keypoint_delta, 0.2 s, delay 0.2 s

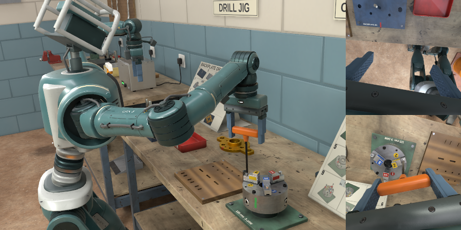R 178 391 976, 1 100 1, -75 0 66, 83. L -173 316 1558, 0 100 0, 25 0 -97, 110. Base. Camera 628, -2 31 95, 100 7 0

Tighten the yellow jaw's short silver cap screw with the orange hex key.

R500500500513499591487500408 L500500500 B500500500
